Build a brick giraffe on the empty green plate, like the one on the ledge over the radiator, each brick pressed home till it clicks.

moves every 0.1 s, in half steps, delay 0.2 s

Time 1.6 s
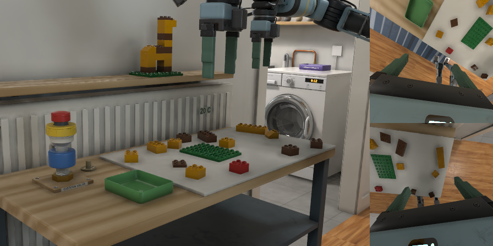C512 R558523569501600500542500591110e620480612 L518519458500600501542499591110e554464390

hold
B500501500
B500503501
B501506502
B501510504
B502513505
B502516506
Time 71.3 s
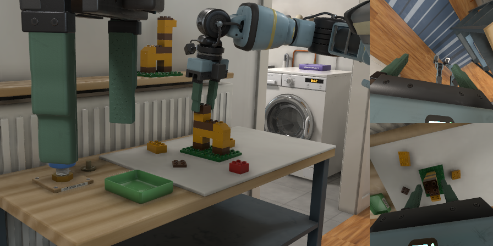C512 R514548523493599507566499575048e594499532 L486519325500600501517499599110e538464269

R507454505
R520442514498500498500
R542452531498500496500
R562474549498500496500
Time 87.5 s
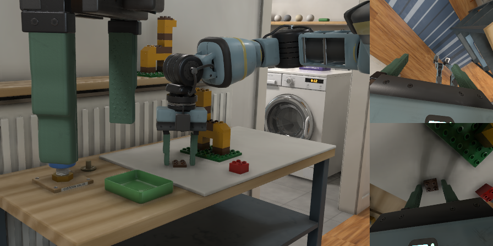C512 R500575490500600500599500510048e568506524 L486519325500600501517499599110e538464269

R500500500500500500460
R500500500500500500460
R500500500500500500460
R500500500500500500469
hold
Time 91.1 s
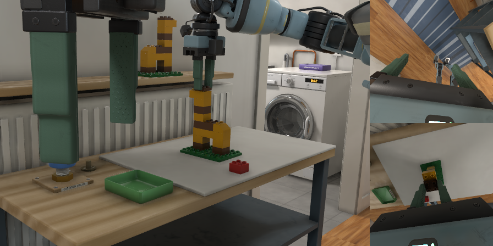C512 R514535523501600501566499575030e588497531 L486519325500600501517499599110e538465269

R500506500
R500502500
R500500500
hold
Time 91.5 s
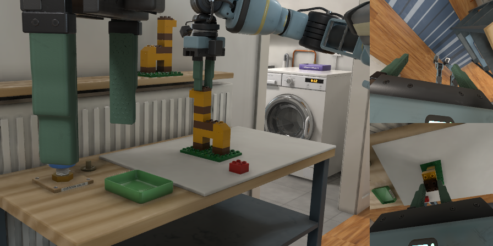C512 R513535523501600500566499575030e588497531 L486519325500600501517499599110e538465269

hold
R500500500500500500540
R500500500500500500540
R500500500500500500540
R500500500500500498529
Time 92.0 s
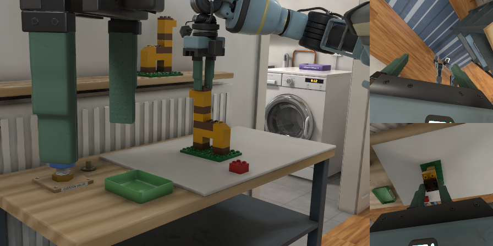C512 R513535523501600500566499575046e588497531 L486519325500600501517499599110e538465269

hold
R500500500500500500500
R500490500
R500474500
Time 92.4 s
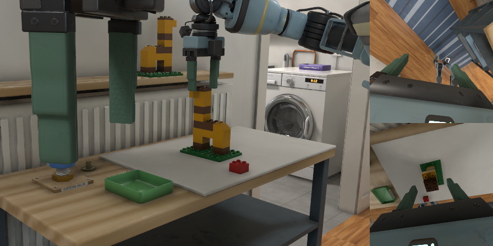C512 R513535523502600500566499575075e587497530 L486519325500600501517499599110e538465269

R505454493500500502500
R516438482499500508500
R532438466499500512500
R552454446498500516500
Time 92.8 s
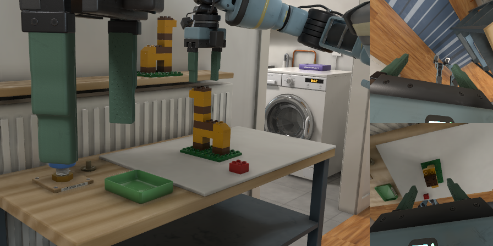C512 R514528522500600500566500575075e587495530 L486519325500600501517499599110e538465269

R561472437498500518500
R560484441498500516500
R547492450497500512500
R532494464497500508500
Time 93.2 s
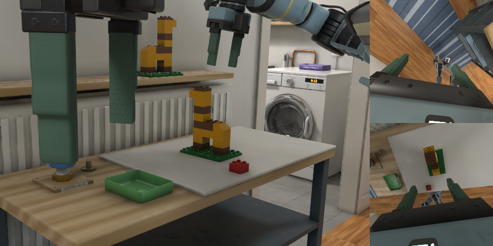C512 R527518509486599499566510575075e600497532 L486519325500600501517499599110e538465269

R520496478498500504500
R509498491
hold
hold
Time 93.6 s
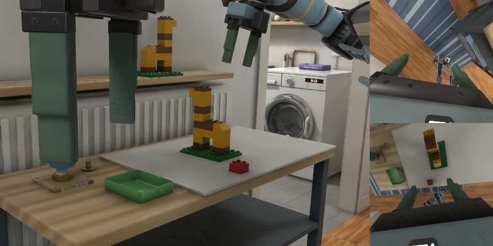C512 R532517504481598499565513575075e605498532 L486519325500600501517499599110e538465269

hold
hold
hold
hold
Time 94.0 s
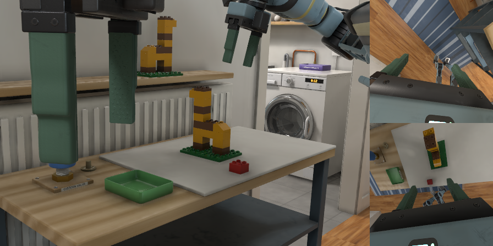C512 R532517504482598499565513575075e604498532 L486519325500600501517499599110e538465269

hold
hold
hold
hold
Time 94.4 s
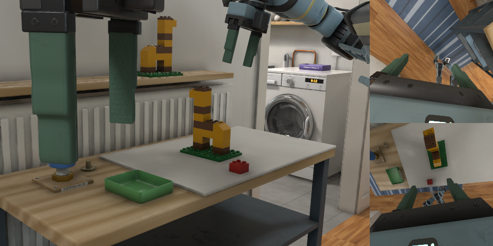C512 R532517504482598499565513575075e604498532 L486519325500600501517499599110e538465269

hold
hold
hold
hold
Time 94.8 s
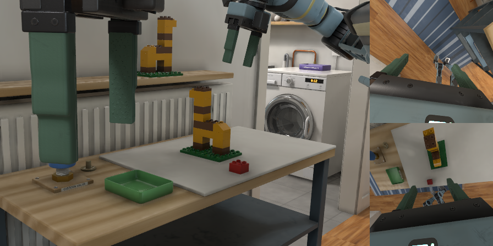C512 R532517504482598499565513575075e604498532 L486519325500600501517499599110e538465269

done
